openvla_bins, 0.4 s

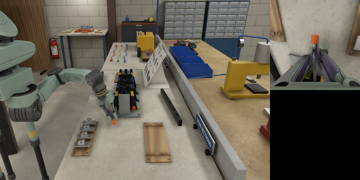R -119 148 1134, 35 85 38, -94 32 14, 10. Base. Camera 643, -1 -91 -41

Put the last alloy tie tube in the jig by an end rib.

128 122 142 128 128 128 0 128 128 128
